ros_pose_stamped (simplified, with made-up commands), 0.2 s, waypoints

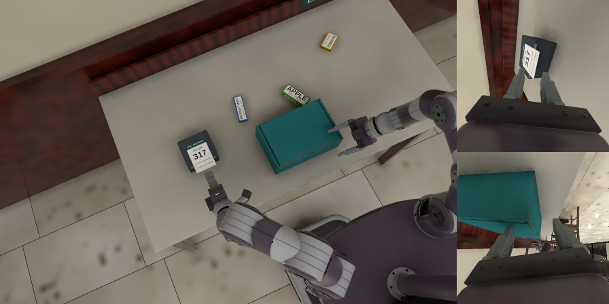R 412 -93 879, 21 70 -68, -97 4 -25, 78. L 481 362 877, 91 -1 -42, -42 1 -91, 34. Base. Camera 148 374 2119, 30 -8 -95, -42 -91 -6
right_pose: {position: {x: 0.4116, y: -0.0928, z: 0.8792}, orientation: {x: -0.669, y: 0.629, z: 0.176, w: 0.356}}
right_gripper: {position: 0.0784}
left_pose: {position: {x: 0.4810, y: 0.3624, z: 0.8770}, orientation: {x: -0.592, y: 0.599, z: -0.383, w: 0.380}}
left_gripper: {position: 0.0341}
base: {forward: 0.0000, left: 0.0000, turn_left: 0.000}

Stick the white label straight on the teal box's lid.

right_pose: {position: {x: 0.4111, y: -0.0921, z: 0.8775}, orientation: {x: -0.668, y: 0.630, z: 0.177, w: 0.355}}
right_gripper: {position: 0.0783}
left_pose: {position: {x: 0.4850, y: 0.3614, z: 0.8725}, orientation: {x: -0.584, y: 0.592, z: -0.393, w: 0.393}}
base: {forward: 0.0001, left: 0.0002, turn_left: 0.000}
